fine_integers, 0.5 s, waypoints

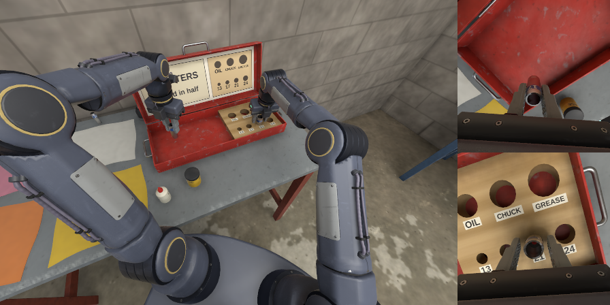R 661 67 54, 23 12 -97, 46 -89 0, 43. L 429 351 136, 0 1 -100, -4 -100 -1, 23. Base. Camera 45 23 591, 59 18 -79, 29 -96 0
66115,6672,5409,-29684,-7268,-3851,4287,42878,35086,13627,-31356,690,41,2297,0,0,0

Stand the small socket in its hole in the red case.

65863,6494,8344,-29733,-7247,-3878,4667,42881,35084,13666,-31355,690,43,82,9,8,-5
